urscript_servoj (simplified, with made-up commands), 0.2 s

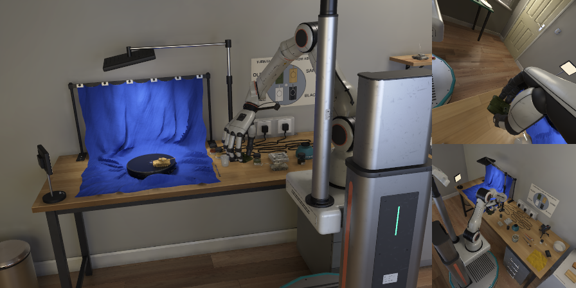R joints -20 28 104 16 79 -152, 462 277 96, 0 0 -100, -62 79 0, 40, tips 22 35 176, 30 96 179, 6 96 177, -18 93 173, -40 94 155. Torso joints 434. Base. Camera -1137 649 757, 93 -15 -35, -17 -98 -4
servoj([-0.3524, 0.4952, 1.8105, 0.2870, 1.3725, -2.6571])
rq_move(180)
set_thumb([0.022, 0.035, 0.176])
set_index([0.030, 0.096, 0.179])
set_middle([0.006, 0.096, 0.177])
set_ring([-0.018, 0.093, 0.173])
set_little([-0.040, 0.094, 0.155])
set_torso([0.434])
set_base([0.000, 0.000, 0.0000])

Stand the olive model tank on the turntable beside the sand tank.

servoj([-0.3643, 0.4656, 1.7853, 0.3411, 1.3407, -2.4954])
rq_move(208)
set_thumb([0.022, 0.046, 0.174])
set_index([0.030, 0.088, 0.177])
set_middle([0.006, 0.094, 0.177])
set_ring([-0.018, 0.091, 0.172])
set_little([-0.039, 0.095, 0.155])
